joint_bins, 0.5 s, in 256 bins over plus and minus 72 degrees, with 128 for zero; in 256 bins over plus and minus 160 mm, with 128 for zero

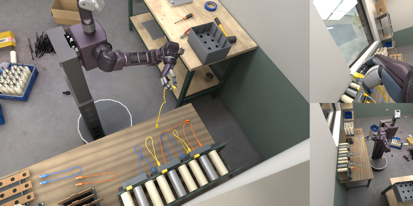R joints 65 -1 36 118 -111 -77 84, 269 -486 1342, 3 -90 -43, -99 -7 7, 10, tips 13 28 104, 20 51 105, 5 50 105, -9 36 47, -18 35 43. Torso joints 780. Base. Camera -160 -917 2232, 30 39 -87, 86 -50 8

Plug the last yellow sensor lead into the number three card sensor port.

147 128 155 128 111 136 132 0 128 128 128 128 128 128 128 128 128 128 128 128 128 128 128 126 128 128 128
